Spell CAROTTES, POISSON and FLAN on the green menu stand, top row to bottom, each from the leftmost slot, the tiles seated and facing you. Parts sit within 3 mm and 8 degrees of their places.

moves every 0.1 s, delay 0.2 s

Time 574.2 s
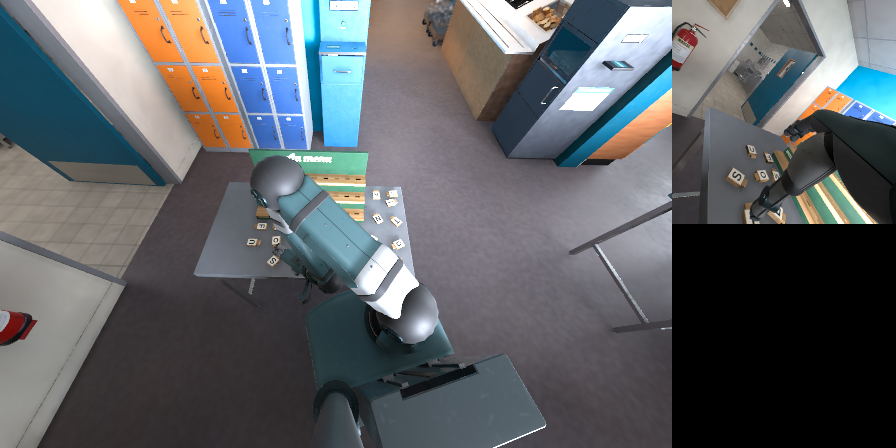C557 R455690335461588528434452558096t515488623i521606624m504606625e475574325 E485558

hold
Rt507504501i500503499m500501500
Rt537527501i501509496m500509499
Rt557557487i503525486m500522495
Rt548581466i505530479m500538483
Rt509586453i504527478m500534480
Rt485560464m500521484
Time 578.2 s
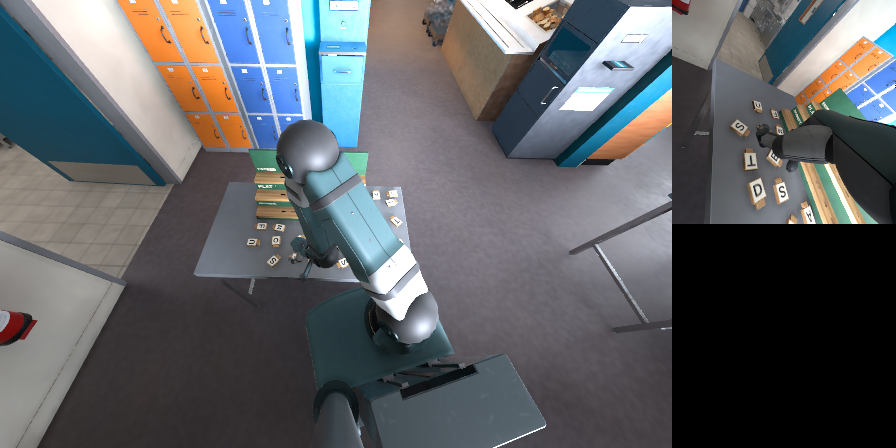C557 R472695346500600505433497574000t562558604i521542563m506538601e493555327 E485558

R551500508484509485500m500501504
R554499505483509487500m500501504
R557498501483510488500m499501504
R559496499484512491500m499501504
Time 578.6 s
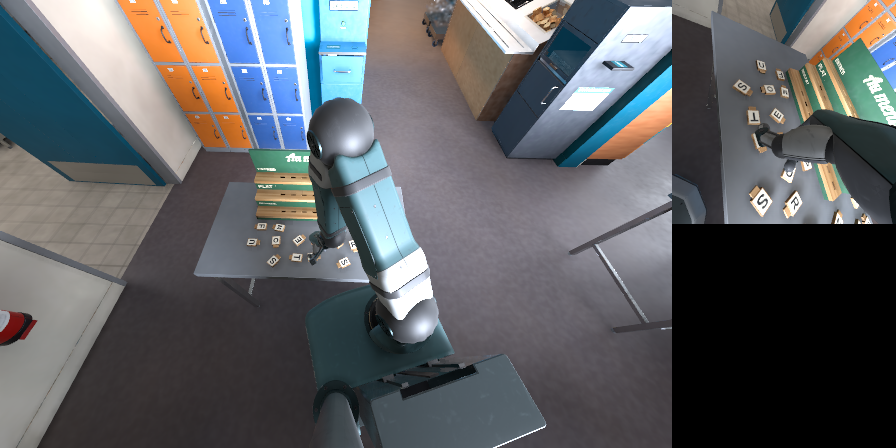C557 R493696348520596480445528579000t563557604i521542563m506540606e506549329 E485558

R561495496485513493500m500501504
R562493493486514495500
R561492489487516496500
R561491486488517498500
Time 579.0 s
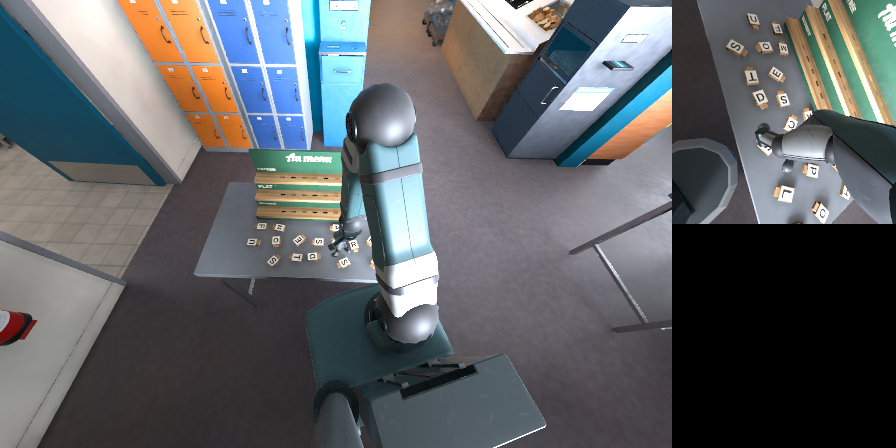C557 R517693345524587456463550579000t563557604i521542563m505541611e522546331 E485558

R560490484490518499500
R558489482492520500500
R556489479493521501500
R553488477495521501500
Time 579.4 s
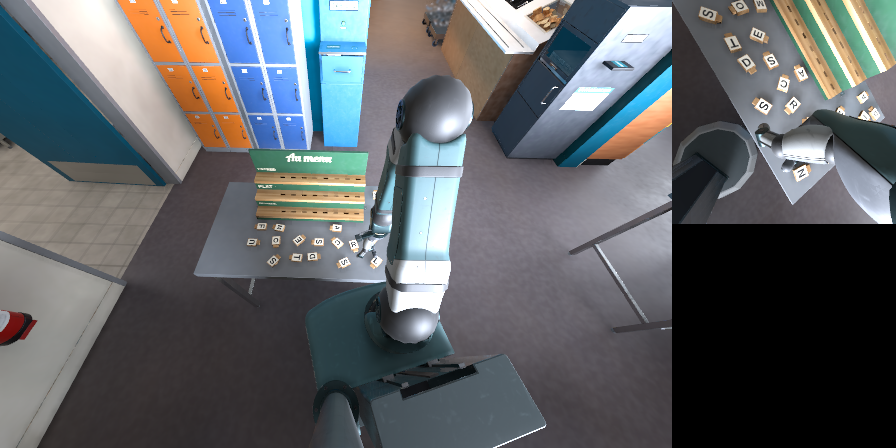C557 R541689337511579439485562577000t563557604i521542563m505541612e541543329 E485558

R551487476496522502500
R549486475497523502500
R548486474498523501500
R547486473500523501500
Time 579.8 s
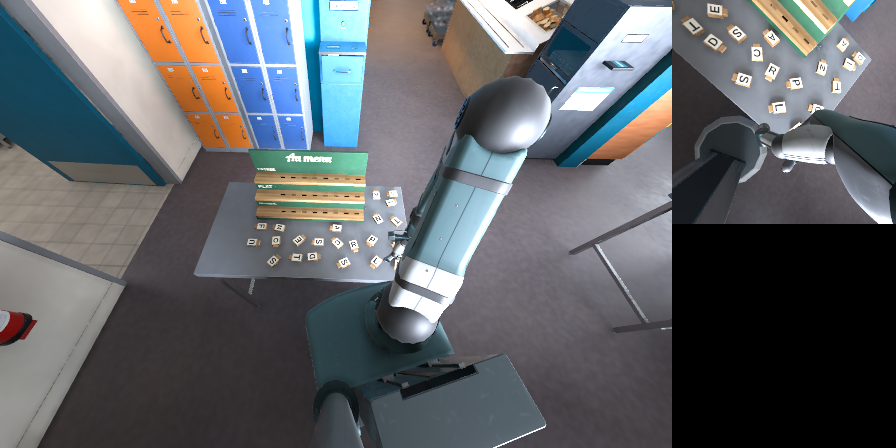C557 R562683327488574434508567574000t563557604i521542563m505541612e558540318 E485558

R546485472501523500500
R546484471501522499500
R546483470502521498500
R546482469502520497500
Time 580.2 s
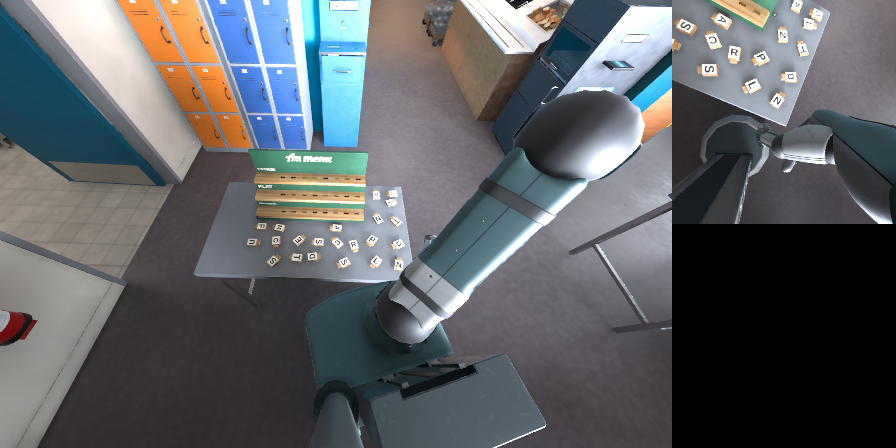C557 R582677314467574442531567568000t563557604i521542563m505541612e568536303 E485558

R545482467502519496500
R545481466503518494500
R545480464503517493500
R545480462502515492500
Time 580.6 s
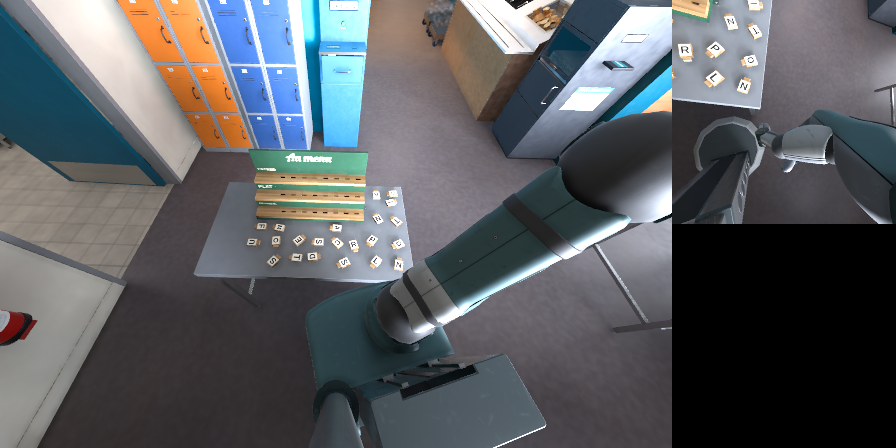C557 R600669300456578455553563558000t563557604i521542563m505541612e569534289 E485558

R543481461502513491500
R539482461501512489500
R531485466501510490500
R523488473500507491500
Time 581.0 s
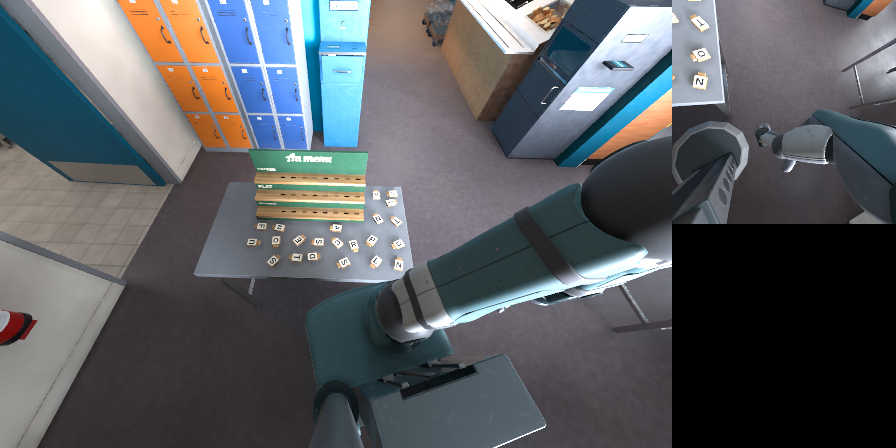C557 R617661285458584466570554547000t563557604i521542563m505541612e567532280 E485558

R515493483500504494500
R507497491
hold
hold
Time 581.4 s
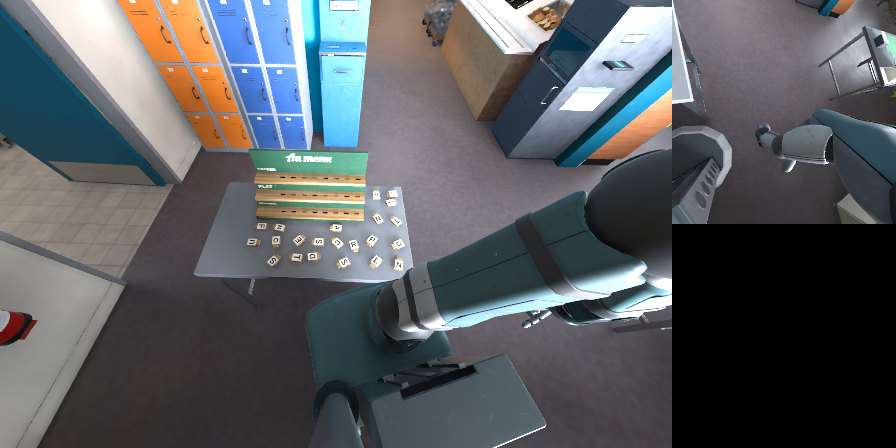C557 R624658278463588469578547541000t563557604i521542563m505541612e565531278 E485558

hold
B499500503
B495500511
B490500524
B484499536
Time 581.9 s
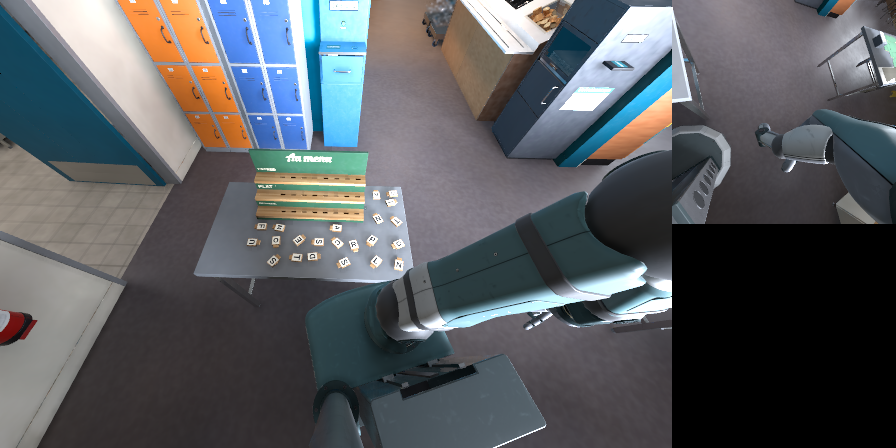C557 R624658277463588469578547541000t563557604i521542563m505541612e565531277 E485558

R500500500 B480499547
B475499555
B472498564
B469498571
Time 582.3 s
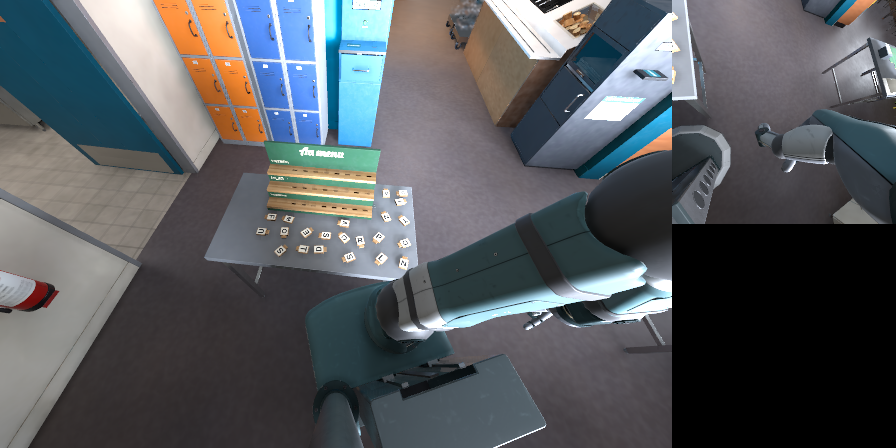C557 R624658278463588469578547542000t563557604i521542563m505541612e565531277 E485558

B467498576
B465498578
B464497583
B464497582
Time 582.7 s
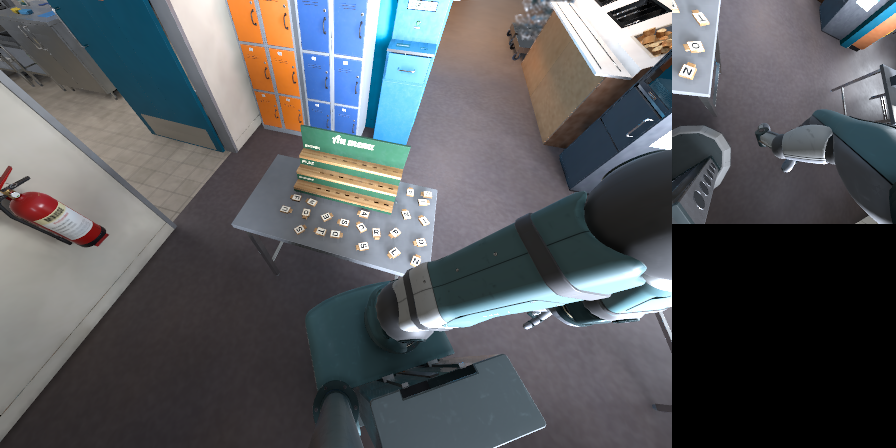C557 R624658278463588469578547542000t563557604i521542563m505541612e565531276 E485558

B465497579
B467498574
B469498569
B472498563
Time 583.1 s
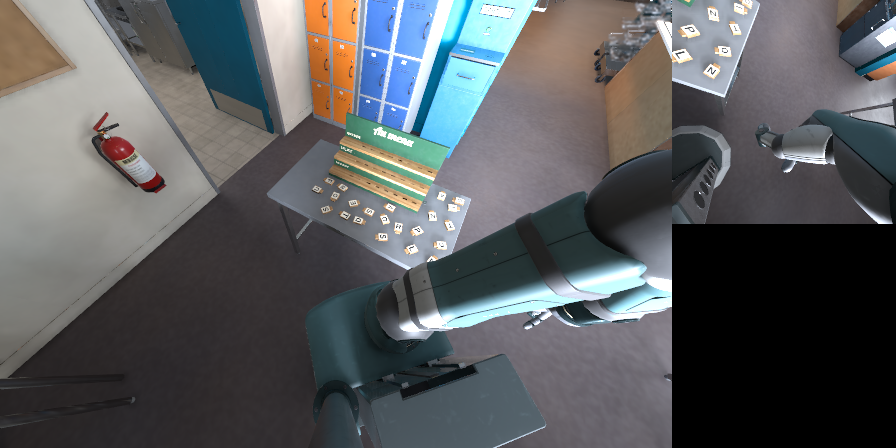C557 R624658278463588469578547542000t563557604i521542563m505541612e565531277 E485558

B476498555
B481499543
B485499532
B491499521
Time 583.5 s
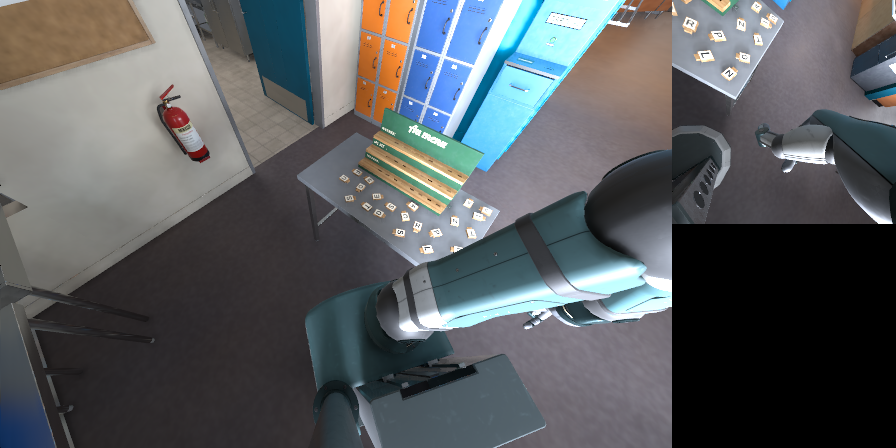C557 R624658278463588469578547542000t563557604i521542563m505541612e565531278 E485558

R500500500 B496499510
R500499500 B502500503
B509500502
B517500502
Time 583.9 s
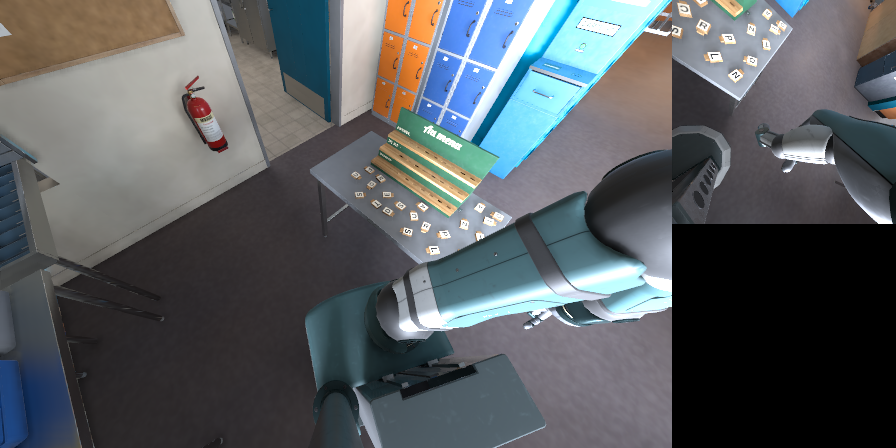C557 R624658278463588469578547542000t563557604i521542563m505541612e565531278 E485558

B524500504
B531500505
B538500507
B544500507
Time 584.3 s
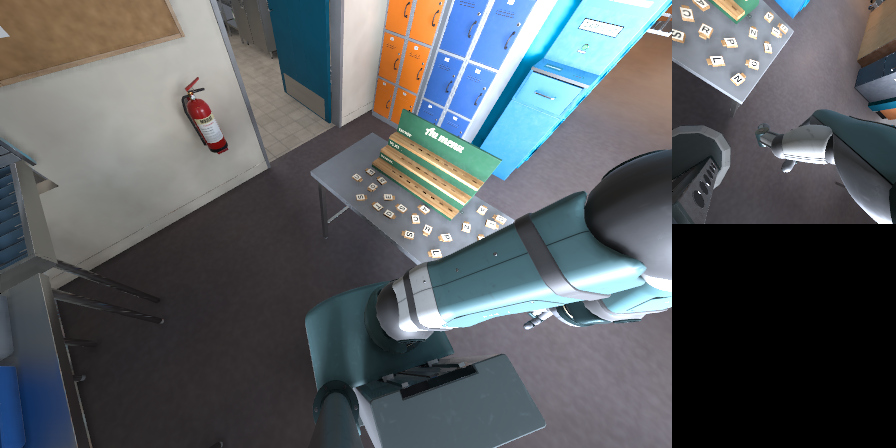C557 R624658278463588469578547542000t563557604i521542563m505541612e564531279 E485558

B550500507
B555500507
B560500508
B564500508
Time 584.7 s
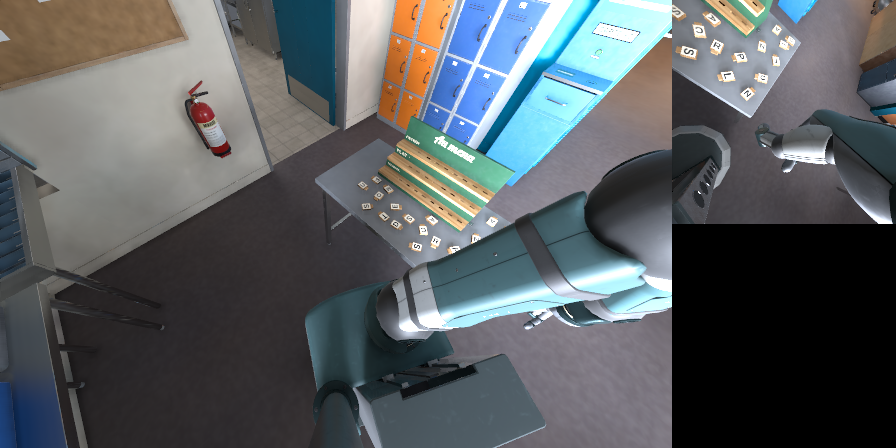C557 R624658278463588469578547542000t563557604i521542563m505541612e564531281 E485558

B568501508
R500500501 B570501509
B573501508
B575501507
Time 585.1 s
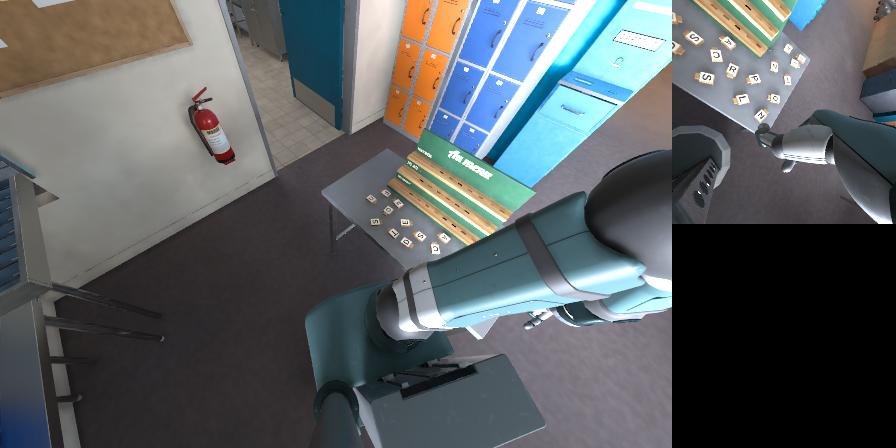C557 R624658278463588469578547542000t563557604i521542563m505541612e564531281 E485558

B576501508
B576501508
B575501507
B573501507
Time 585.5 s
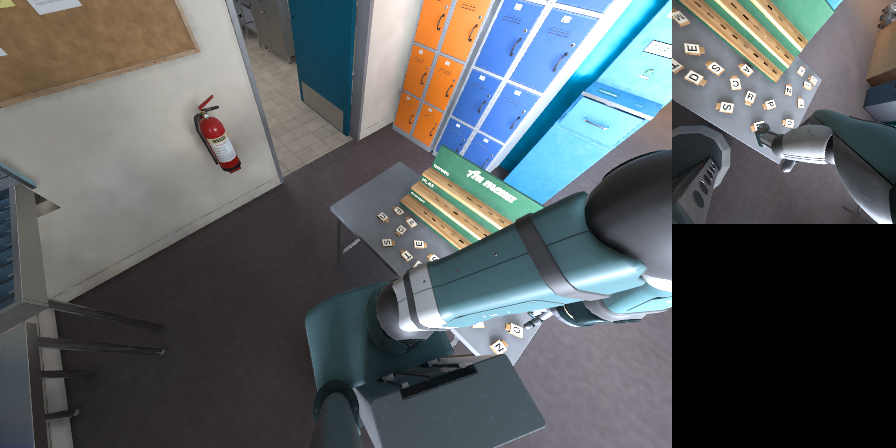C557 R624658277463588469578547541000t563557604i521542563m505541612e564531281 E485558

B571500507
B569500506
B566500507
B562501508
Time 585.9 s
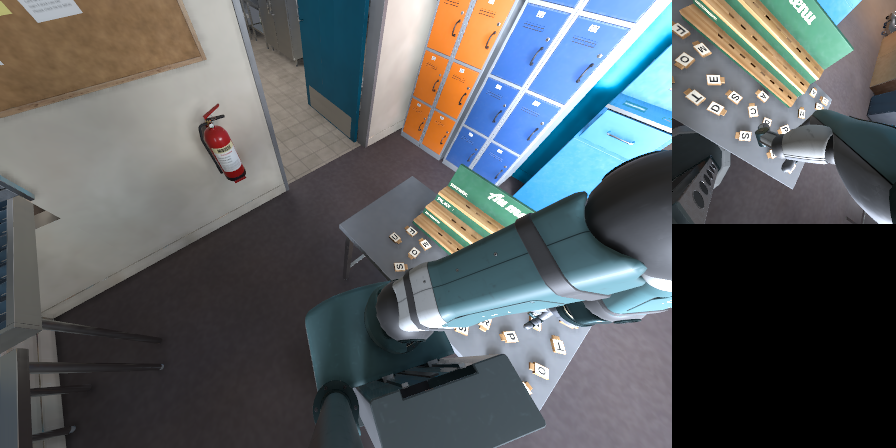C557 R624658277463588469578547542000t563557604i521542563m505541612e564531281 E485558

B557501507
B551500504
B545500502
B539500504
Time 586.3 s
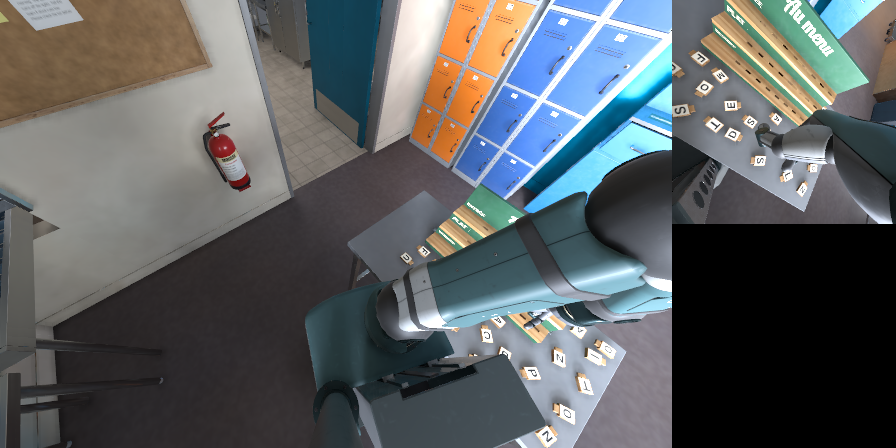C557 R624658277463588469578547541000t563557604i521542563m505541612e564531279 E485558

B533500504
B526500503
B519500502
B512500502
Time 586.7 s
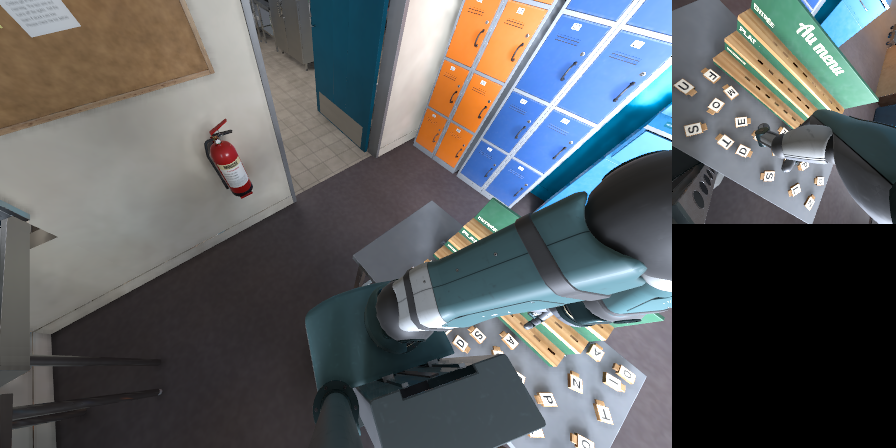C557 R624658277463588469578547541000t563557604i521542563m505541612e565531278 E485558

hold
hold
hold
hold
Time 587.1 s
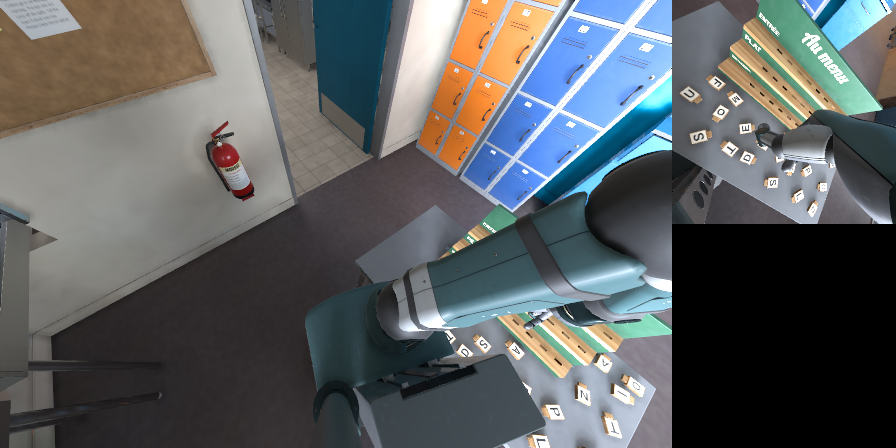C557 R624658277463588469578547541000t563557604i521542563m505541612e565531277 E485558

hold
hold
hold
R504500492500502500500
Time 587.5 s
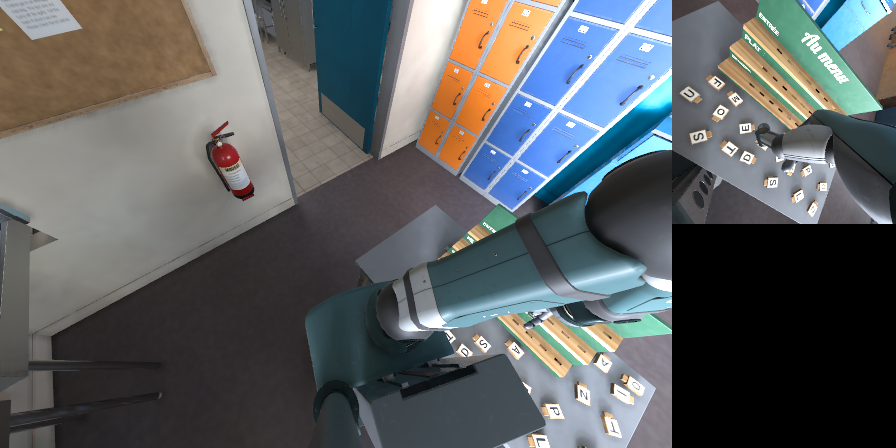C557 R624658277463588469578547542000t563557604i521542563m505541612e565531277 E485558

R507500486500504500500
R506500489500504500500
hold
hold
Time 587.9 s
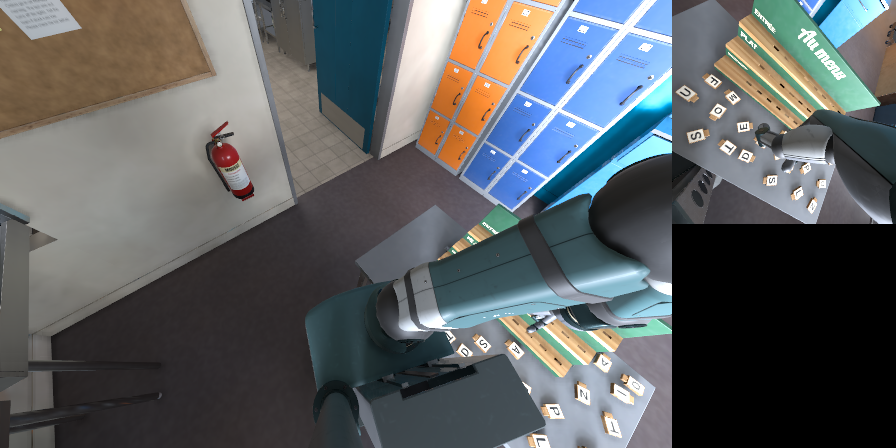C557 R626658274462588470579547539000t563557604i521542563m505541612e566532276 E485558

hold
R500502500
R500506499e500506500
R500513500e499513500
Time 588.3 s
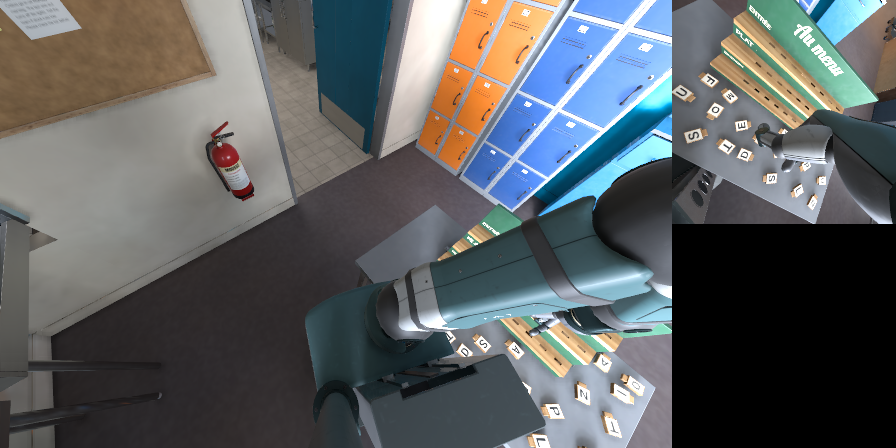C557 R626658274462588471580547538000t563557604i521542563m505541612e567532276 E485558

R500519500e499520500
R500524500e502523500
R500527500e504524500
R500525500e502523500
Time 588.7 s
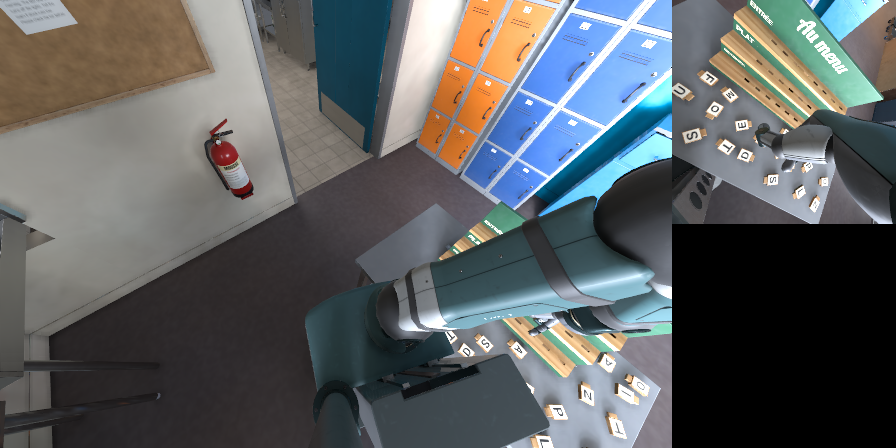C557 R626658274462588471579547538000t563557604i521542563m505541612e567533276 E485558

R500523500e501522500
R500520500e499521500
R500520500e499521500
R500522500e500522500
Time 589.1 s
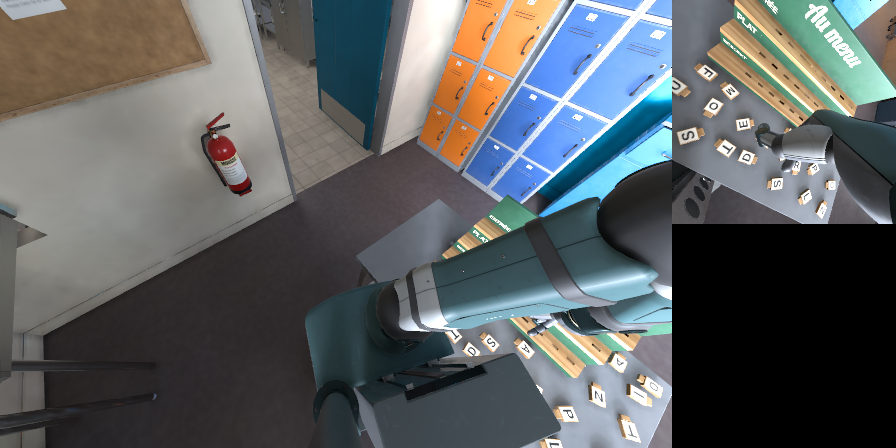C557 R626659274462588471579547538000t563557604i521542563m505541612e568533276 E485558

R500522500e500522500
R500522500e500522500
R500521500e499522500
R500521500e499522500
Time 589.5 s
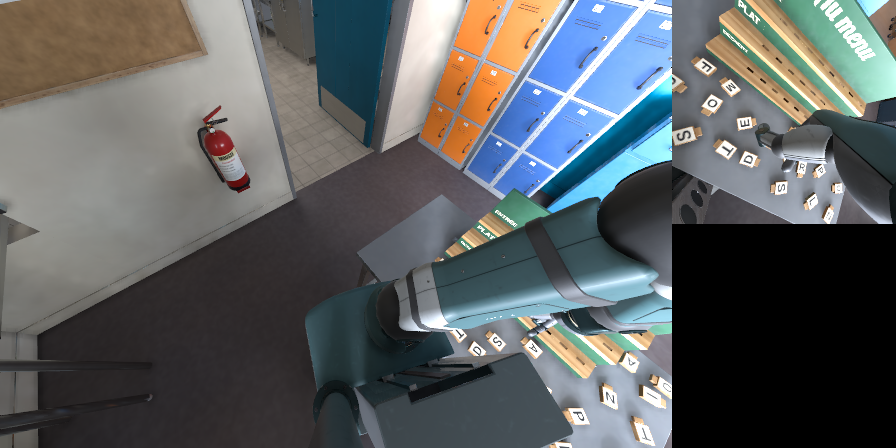C557 R626659274462588471579547538000t563557604i521542563m505541612e568532276 E485558

R500521500e499522500
R500518500e496521500
R500511500e495515500
hold
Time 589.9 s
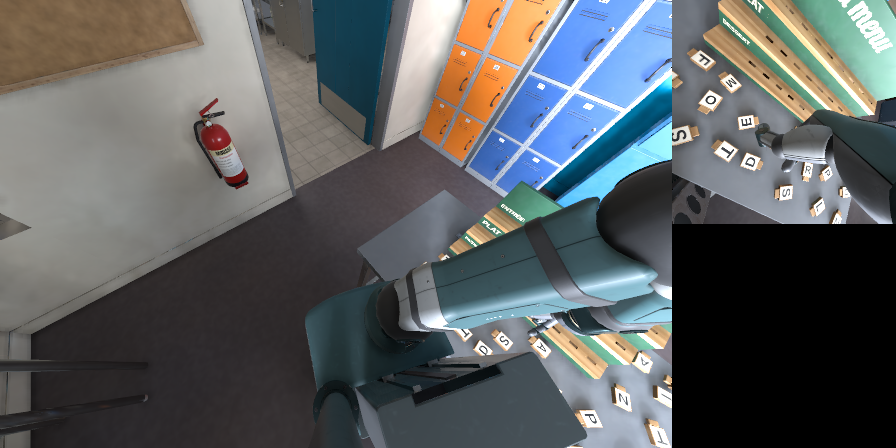C557 R626659274462588471579547538000t563557604i521542563m505541612e567533276 E485558

R500501500
hold
hold
hold
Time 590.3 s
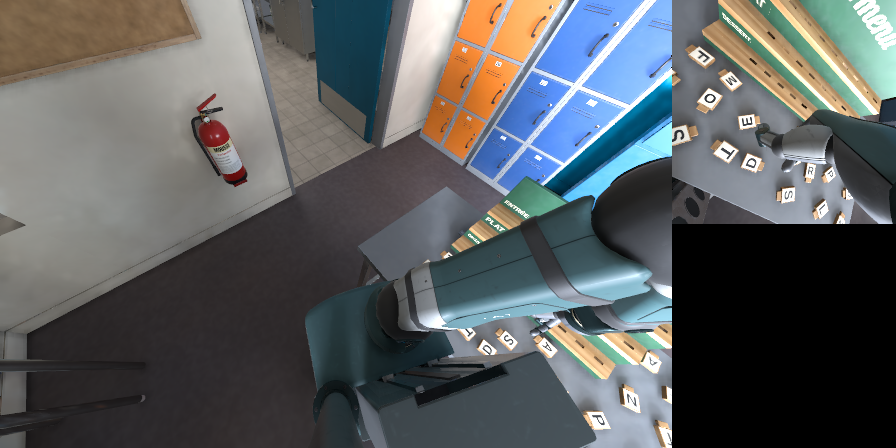C557 R626657274462588471580547538000t563557604i521542563m505541612e566532276 E485558

R509497505499493499500
R521493510498485497500
R533489514497478496500
R540486517496474494500
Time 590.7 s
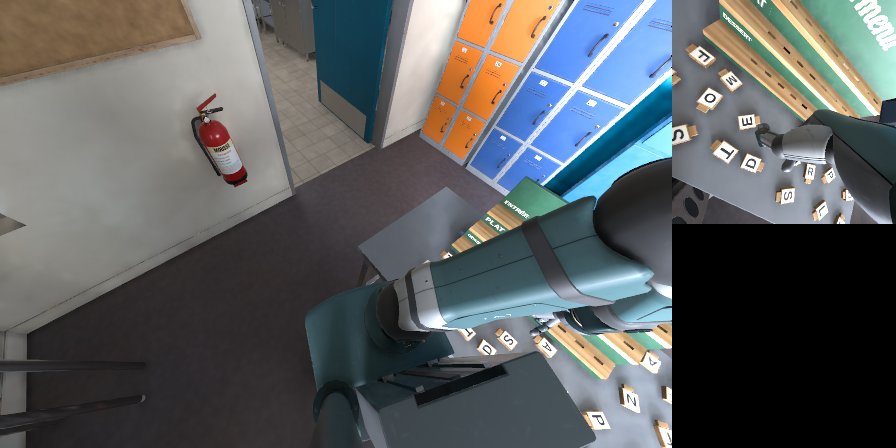C557 R629657275465588468577547543000t563557604i521542563m505541612e568532277 E485558

R545484520495471493500
R546484521494470493500
R544485521494471493500
R540486519494474493500
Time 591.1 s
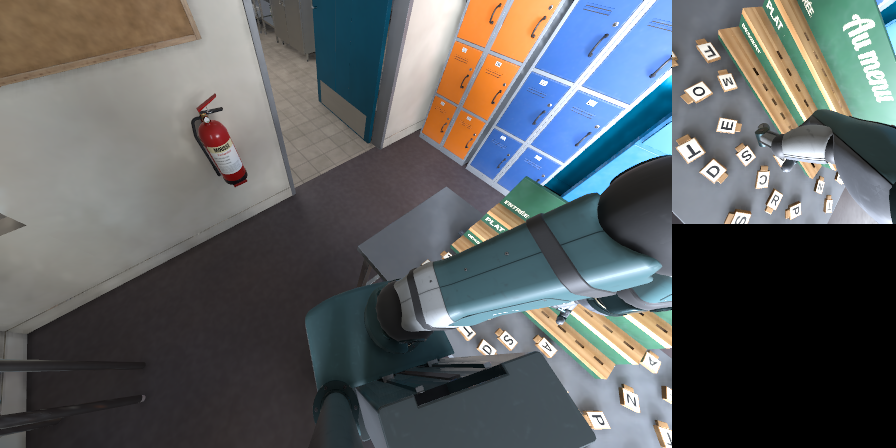C557 R647651281488587452560545566000t563557604i521542563m505541612e573535280 E485558

R532489515495479494500
R523492511496485496500
R512496506498492498500
hold
